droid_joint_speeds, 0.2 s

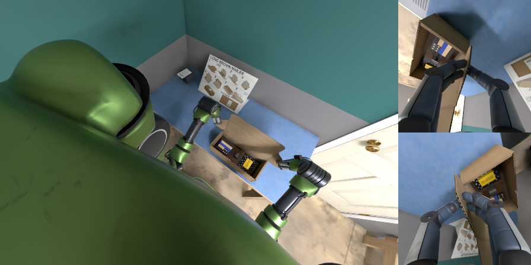R joints 3 -6 120 -2 -74 -145, 496 -199 1050, 12 34 -93, -86 50 8, 0, tips 0 -9 144, 12 3 145, -12 9 146. L joints 6 -6 120 0 -74 -147, 492 219 1049, 12 -34 -93, 85 52 -8, 0, tips 0 9 144, 12 -3 144, -12 -7 146. Torso joints 794. Base. Camera 80 39 1778, 33 28 -90, 64 -77 0

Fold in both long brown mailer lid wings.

[-0.13, -0.03, 0.05, -0.32, -0.20, 0.59, 1.00, 0.000, 0.000, 0.000, 0.000, 0.000, 0.000, 0.000, 0.000, 0.000, -0.13, -0.05, 0.07, -0.33, -0.19, 0.60, 1.00, 0.000, 0.000, 0.000, 0.000, 0.000, 0.000, 0.000, 0.000, 0.000, 0.000, 0.000, 0.000, 0.00]
